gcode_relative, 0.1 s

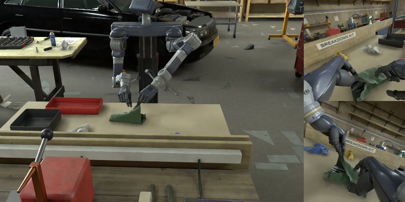R 552 -82 902, 51 28 -81, 86 -18 48, 27, tips 15 17 125, 15 76 126, 6 44 74, -10 40 66, -21 40 59. L 616 -14 948, -1 -50 -86, -91 37 -20, 0, tips 13 -41 125, 17 -49 125, 6 -45 63, -10 -43 56, -22 -42 51. Base. Camera 2276 159 1744, -90 -5 -43, -5 100 -1

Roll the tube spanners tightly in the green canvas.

T1 G91 G1 X3.6 Y1.2 Z0.3 A-0.3 B-1.2 C-1.3 S27.4
